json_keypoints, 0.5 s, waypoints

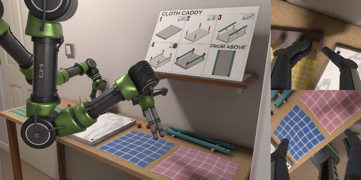R 360 -371 172, 34 -6 -94, -61 -77 -17, 126, tips 0 -75 146, 12 74 147, -12 74 147. L 664 191 71, 0 0 -100, 17 -99 0, 29, tips 0 24 146, 12 -23 146, -12 -23 146. Base. Camera -332 -792 501, 79 56 -24, 58 -81 1
{"right": {"points": [319.2, -364.0, 284.8, 404.2, -314.8, 184.4, 314.9, -427.7, 159.7], "thumb": [0.0, -74.8, 145.6], "index": [11.5, 73.7, 146.7], "middle": [-11.5, 73.6, 146.7]}, "left": {"points": [663.6, 190.9, 190.6, 667.8, 166.6, 70.5, 659.5, 215.3, 70.6], "thumb": [0.0, 23.5, 145.6], "index": [11.5, -23.0, 146.3], "middle": [-11.5, -23.0, 146.3]}, "base": [0.0, 0.0, 0.000]}

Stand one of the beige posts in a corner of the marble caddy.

{"left": {"points": [662.7, 190.8, 190.6, 667.1, 170.8, 70.6, 660.2, 210.9, 70.6], "thumb": [0.0, 18.5, 145.6], "index": [11.5, -19.0, 146.3], "middle": [-11.5, -19.0, 146.3]}, "base": [-0.1, -0.1, 0.001]}
